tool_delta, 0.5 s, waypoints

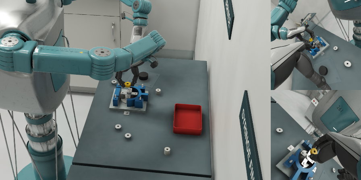R -28 960 1304, 0 100 0, -100 0 5, 20, tips 15 30 124, 24 65 125, 6 65 125. L 3 945 1491, 0 100 0, 11 0 99, 96, tips 15 32 111, 21 -124 112, 4 -125 113. Base. Camera 1062, 0 61 80, 100 0 0

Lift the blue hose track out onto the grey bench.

R594556499500500533485t502515496i498494498m500492497 L473376501500500500500t500496502i500503503m500503503 B500500500
